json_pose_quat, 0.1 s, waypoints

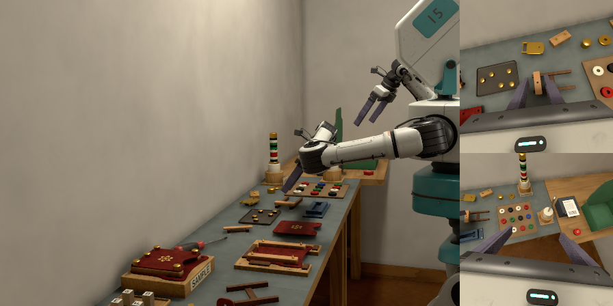R 462 -330 1132, 57 -3 -82, -6 -100 0, 128. L 591 83 919, 56 13 -82, 24 -97 0, 40. Base. Camera -331 1575 1338, 61 -77 -16, -79 -62 -4
{"right": {"position": [0.462, -0.330, 1.132], "rotation": [0.008, 0.954, -0.027, 0.299], "gripper": 0.128}, "left": {"position": [0.591, 0.083, 0.919], "rotation": [0.034, -0.947, -0.114, -0.298], "gripper": 0.040}, "base": [0.000, 0.000, 0.000]}

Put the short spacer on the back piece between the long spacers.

{"right": {"position": [0.462, -0.330, 1.131], "rotation": [0.006, 0.954, -0.026, 0.299]}, "left": {"position": [0.591, 0.083, 0.891]}}
